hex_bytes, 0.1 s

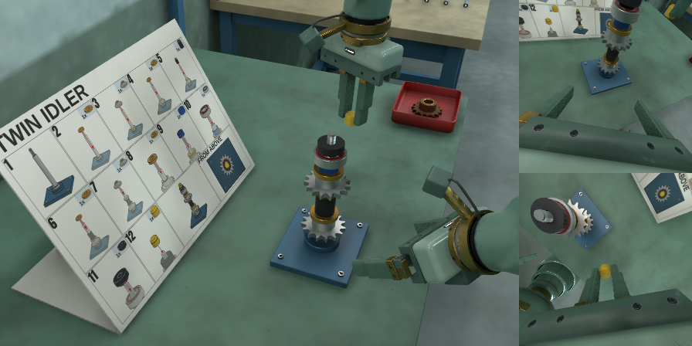R 144 423 725, -1 100 0, -64 0 77, 21. L 180 508 522, -46 65 61, 80 0 61, 110. Base. Camera 610, 0 60 80, 100 0 0

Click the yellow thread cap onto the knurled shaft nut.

8897DE7178137EC5D5FFF800800800800800800000800800800
